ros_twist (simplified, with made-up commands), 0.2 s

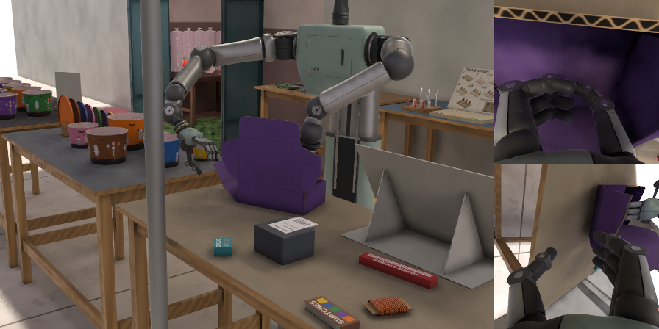R 609 -215 94, 7 74 -67, -21 66 72, 57, tips 0 -42 145, 23 34 147, 0 33 147, -23 33 146. L 575 143 18, 19 -11 -98, -9 99 -13, 0, tips 0 -1 143, 23 -11 109, 0 -12 108, -23 -11 108. Base. Camera 2153 1114 625, -78 -58 -25, -60 80 1

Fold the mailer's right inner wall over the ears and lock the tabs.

right_twist: {linear: {x: 0.000, y: 0.038, z: -0.057}, angular: {x: 0.00, y: 0.00, z: 0.01}}
right_gripper: {position: 0.052}
right_thumb: {thumb_x: 0.000, thumb_y: 0.000, thumb_z: -0.002}
right_index: {index_x: 0.000, index_y: -0.007, index_z: -0.002}
right_middle: {middle_x: 0.000, middle_y: -0.010, middle_z: -0.002}
right_ring: {ring_x: 0.000, ring_y: -0.010, ring_z: -0.002}
left_twist: {linear: {x: 0.000, y: 0.000, z: 0.000}, angular: {x: 0.00, y: 0.00, z: 0.00}}
left_gripper: {position: 0.020}
left_thumb: {thumb_x: 0.000, thumb_y: -0.001, thumb_z: -0.005}
left_index: {index_x: 0.000, index_y: 0.000, index_z: 0.000}
left_middle: {middle_x: 0.000, middle_y: 0.000, middle_z: 0.000}
left_ring: {ring_x: 0.000, ring_y: 0.000, ring_z: 0.000}
cmd_vel: {linear: {x: 0.000, y: 0.000}, angular: {z: 0.00}}
